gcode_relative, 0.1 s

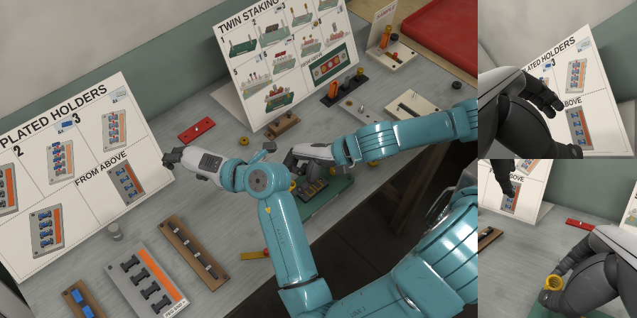R 412 169 117, -1 52 -85, 100 1 0, 7, tips 16 32 124, 15 62 125, 7 45 63. L 563 331 170, 54 10 -84, -70 -51 -50, 49, tips 15 -15 124, 21 -79 125, 4 -79 125. Base. Camera 29 614 1006, 46 -37 -81, -64 -77 -2

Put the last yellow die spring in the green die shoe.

T1 G91 G1 X0.0 Y0.1 Z-6.6 A0.0 B0.0 C0.0 S0.0
T2 G91 G1 X0.0 Y0.0 Z0.0 A0.0 B0.0 C0.0 S49.9
